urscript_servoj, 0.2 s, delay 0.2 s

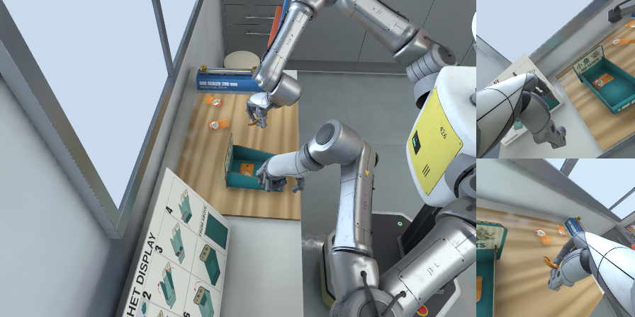R joints 115 50 -116 105 -101 75 -58, 600 -195 98, 0 -2 -100, 68 -73 1, 0, tips 18 41 122, 19 63 123, 7 47 78, -11 44 70. L joints 69 59 -48 143 62 -102 86, 528 142 195, 0 0 -100, -100 7 0, 40, tips 13 -12 129, 16 -89 130, 7 -47 80, -11 -43 72. Torso joints 584. Base. Camera 573 674 932, 7 -64 -76, -100 -8 -3
servoj([2.0017, 0.8791, -2.0305, 1.8283, -1.7566, 1.3175, -1.0047]) # right
rq_move(255) # right
set_thumb([0.018, 0.041, 0.122]) # right
set_index([0.019, 0.063, 0.123]) # right
set_middle([0.007, 0.047, 0.078]) # right
set_ring([-0.011, 0.044, 0.070]) # right
servoj([1.1980, 1.0222, -0.8401, 2.5006, 1.0763, -1.7832, 1.5022]) # left
rq_move(157) # left
set_thumb([0.013, -0.012, 0.129]) # left
set_index([0.016, -0.089, 0.130]) # left
set_middle([0.007, -0.047, 0.080]) # left
set_ring([-0.011, -0.043, 0.072]) # left
set_torso([0.584])
set_base([0.000, 0.000, 0.0000])

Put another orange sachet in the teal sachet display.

servoj([2.0675, 0.8536, -1.9289, 1.9524, -1.7618, 1.2060, -1.2257]) # right
servoj([1.1947, 1.0221, -0.8419, 2.4989, 1.0716, -1.7805, 1.5001]) # left
set_ring([-0.011, -0.043, 0.071]) # left
set_base([0.000, 0.000, -0.0001])
